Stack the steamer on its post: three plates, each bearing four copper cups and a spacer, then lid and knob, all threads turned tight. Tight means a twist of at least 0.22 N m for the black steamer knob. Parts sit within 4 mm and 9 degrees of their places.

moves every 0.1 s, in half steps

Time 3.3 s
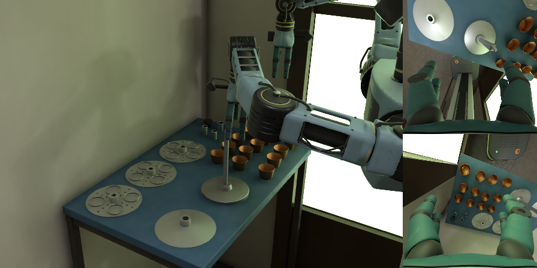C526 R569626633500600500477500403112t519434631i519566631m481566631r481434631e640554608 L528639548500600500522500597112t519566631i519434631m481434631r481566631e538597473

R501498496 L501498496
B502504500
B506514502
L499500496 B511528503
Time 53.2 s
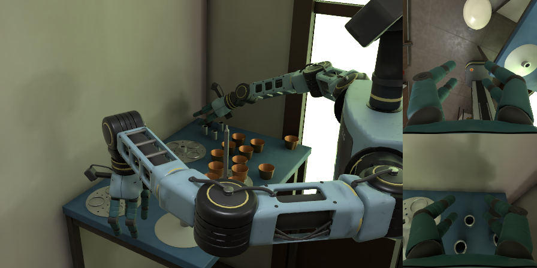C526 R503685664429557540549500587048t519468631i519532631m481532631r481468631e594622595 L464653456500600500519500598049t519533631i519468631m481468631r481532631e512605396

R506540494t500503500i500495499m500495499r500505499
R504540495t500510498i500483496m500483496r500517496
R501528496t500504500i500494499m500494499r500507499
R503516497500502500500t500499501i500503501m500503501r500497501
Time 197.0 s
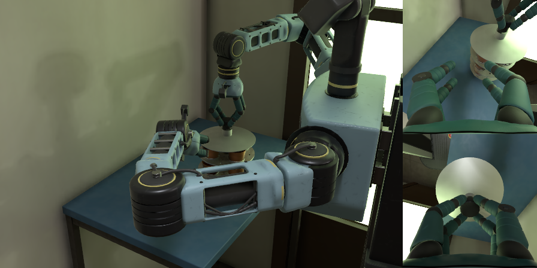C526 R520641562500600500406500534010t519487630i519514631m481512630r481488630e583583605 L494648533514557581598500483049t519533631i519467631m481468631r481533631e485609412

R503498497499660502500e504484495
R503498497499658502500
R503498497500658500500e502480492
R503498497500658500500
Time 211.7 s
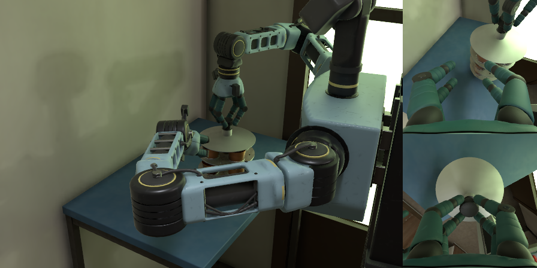C526 R520641562500600500592500539014t519483631i519514631m481515631r481483631e582592607 L494648533514557581598500483049t519533631i519467631m481468631r481533631e485609412

R501500498500638500500t500510497i500490496m500489496r500512496
R501500498500652500500t500509497i500489496m500488495r500513495e499490498
R502498499500656500500t500509496i500488495m500486494r500514494
R502498499500658500500t500509496i500486494m500485493r500515494e501484496
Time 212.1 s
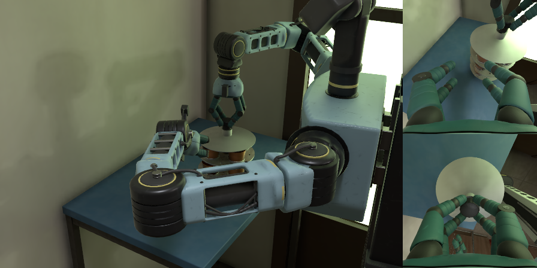C526 R520641562500600500593500464009t519487630i519512630m481514631r481485631e582590607 L494648533514557581598500483049t519533631i519467631m481468631r481533631e485609412

R502498499498660499500
R502498499498660499500m500486494
R502498499500660500500e501486496
R502498501500660500500
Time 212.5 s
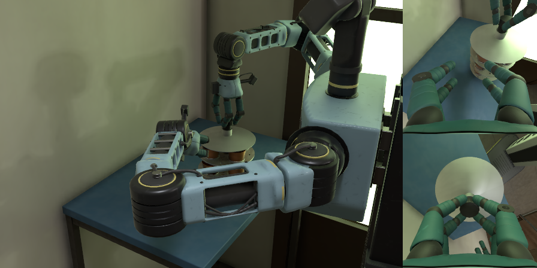C526 R520641561500600500534500406007t519488630i519512630m481513630r481485631e582589607 L494648533514557581598500483049t519533631i519467631m481468631r481533631e485609412

R502498501500660500500
R502498501500660500500e501486496
R502498501500658500500
R502498501500658500500
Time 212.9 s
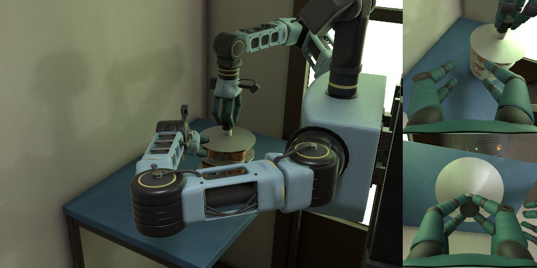C526 R520641561500600500450501413007t519488630i519512630m481514630r481486630e582586606 L494648533514557581598500483049t519533631i519467631m481468631r481533631e485609412

R502498501499658502500e503486497
R504498501499660502500
R504498501499660502500e506484495
R504498499498660499500
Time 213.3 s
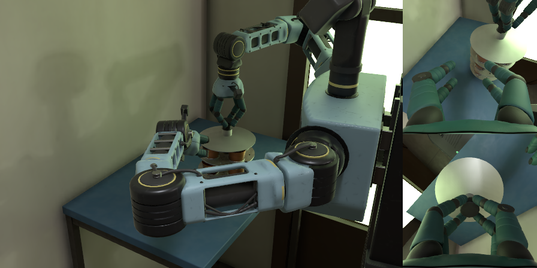C526 R520641561500600500402500481007t519489630i519512630m481514630r481486630e583585606 L493648533514557581598500483049t519533631i519467631m481468631r481533631e485609412

R504500499498660499500e504484495
R504500499498660501500
R504498499500660500500
R504500499500658500500e500482492
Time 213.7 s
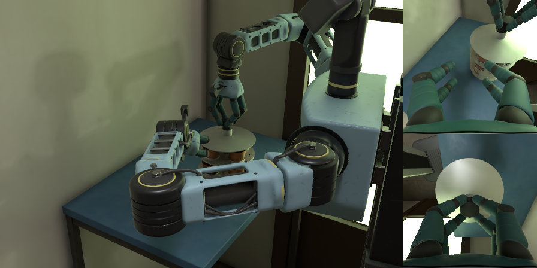C526 R520641562500600500421500562007t520489630i519512630m481513630r481486630e584582605 L493648533514557581598500483049t519533631i519467631m481468631r481533631e485609412

R504498499500658500500
R504498499500660500500
R505500497500660500500e502482492
R505500497500656500500
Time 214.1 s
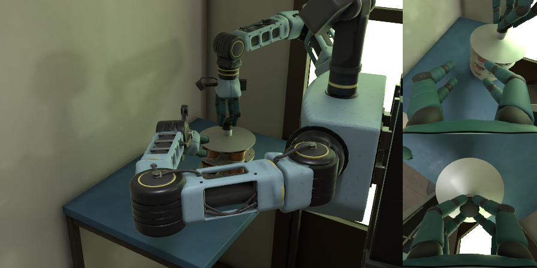C526 R520641562500600500496500600007t520489630i519512630m481513630r481486630e584580604 L494648533514557581598500483049t519533631i519467631m481468631r481533631e485609412

R505500497499640502500
R505498497500618500500e502484492
R503498497500578500500
R503498497500544500500
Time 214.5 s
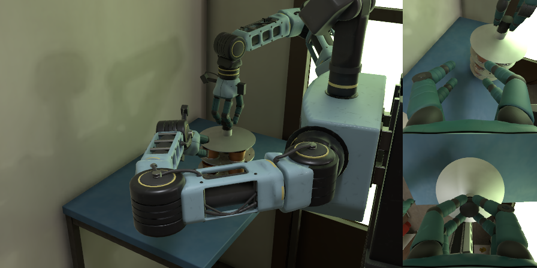C526 R520641562500600500559500580007t520488630i519512630m481513630r481486630e585578603 L494648533514557581598500483049t519533631i519467631m481468631r481533631e485609412

hold
hold
hold
hold
R503498497500496500500
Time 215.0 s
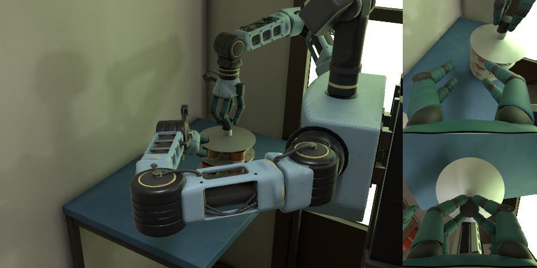C526 R520641562500600500566500575007t520488630i519512630m481513630r481486631e585577603 L494648533514557581598500483049t519533631i519467631m481468631r481533631e485609412

R503498497500494500500t499503498i500492496m500491496r500509496
R503498497500484500500t499496500i500501499m500500499r500500499
R503498497500470500500t499491502i500508501m500507501r500494501
R503498497502430501500t499491502i500509501m500508501r500494501
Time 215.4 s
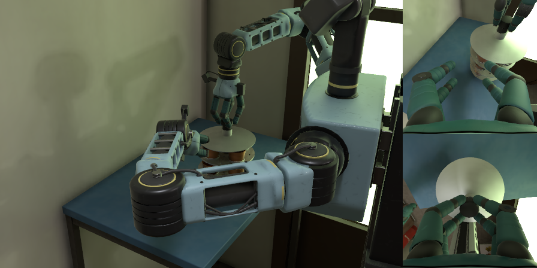C526 R520641562500600500561500580014t519484630i519515630m481515630r481483631e585577603 L494648533514557581598500483049t519533631i519467631m481468631r481533631e485609412

R503498497502392501500t499492501i500509501m500508501r500494500e496510505
R502500499502362501500t500497500i500505500m500504500r500497500
R502500501500348500500t500501500i500501500m500501500r500499500
R502500501500344500500t500501500e496516507
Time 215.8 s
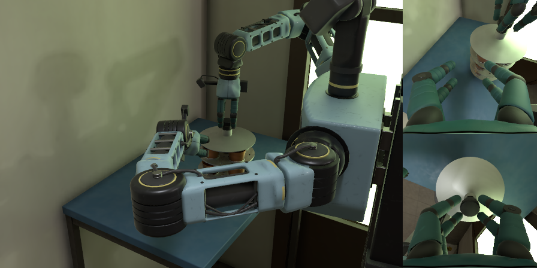C526 R520641562500600500501500600028t518478631i519522631m481522631r481478631e584580604 L494648533514557581598500483049t519533631i519467631m481468631r481533631e485609412

R502500499500342500500t500501500
R501498498500340500500
R502500499500340500500e494514505
R501498498500340500500
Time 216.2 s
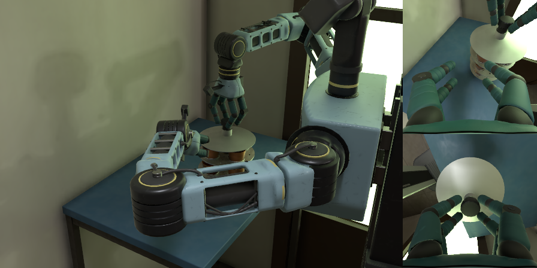C526 R521641562500600500425500566026t518479631i519521631m481521631r481478631e584582605 L494648533514557581598500483049t519533631i519467631m481468631r481533631e485609412

R501498498502342501500
R502498499502342501500
R502500499502342501500e495512503
R502500499500340500500
